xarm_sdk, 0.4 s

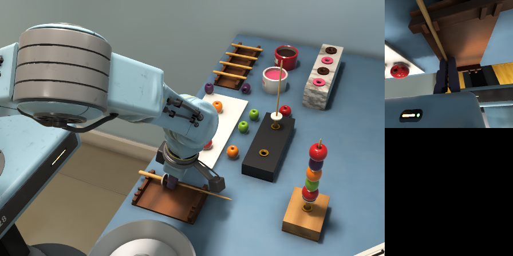R 421 190 28, -26 -1 -97, 1 -100 0, 2. Camera 739 -334 740, -33 66 -68, 91 40 -5
arm.set_servo_cartesian([421.5, 190.4, 27.9, 179.8, 15.2, 0.5])
arm.set_gripper_position(29)

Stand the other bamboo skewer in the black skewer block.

arm.set_servo_cartesian([424.7, 192.6, 60.5, 180.0, 11.1, -0.2])
arm.set_gripper_position(0)
